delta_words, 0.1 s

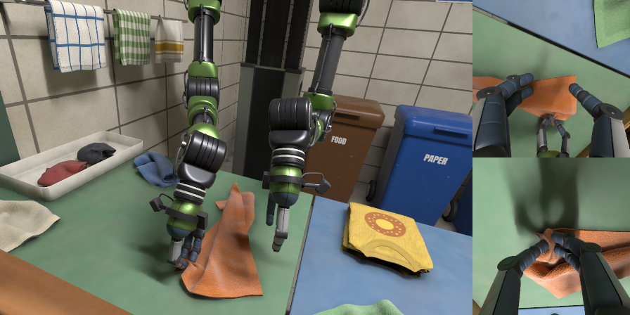R -72 449 423, 0 100 0, 36 0 93, 4, tips 0 -12 146, 12 8 147, -12 10 147. L 113 364 431, 0 100 0, -8 0 -100, 55, tips 0 37 146, 12 -36 147, -12 -35 146. Base. Camera 1273, 4 43 90, 100 -8 0

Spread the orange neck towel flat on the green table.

R left 14 up 4 away 9 ccw 2 close 4t500513494i500490496m500489495 L left 14 down 17 near 10 ccw 3 open 1t500500499i500500500m500500501 B500500500
